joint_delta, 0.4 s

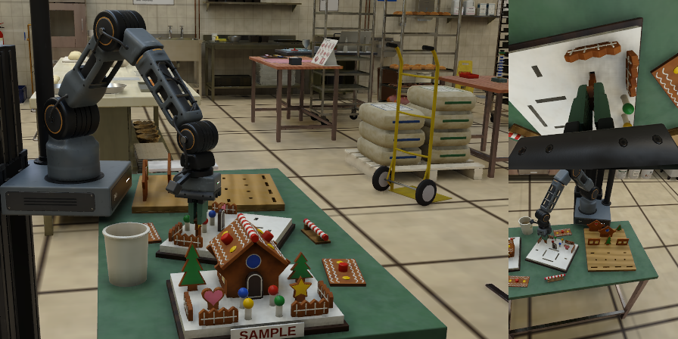R joints 38 36 102 0 42 68, 424 -291 84, 0 -1 -100, -96 27 0, 7. Torso joints 539. Base. Camera 551 -1713 559, 0 97 -25, 100 0 1

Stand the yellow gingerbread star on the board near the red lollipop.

R500516500500484500499 B500500500
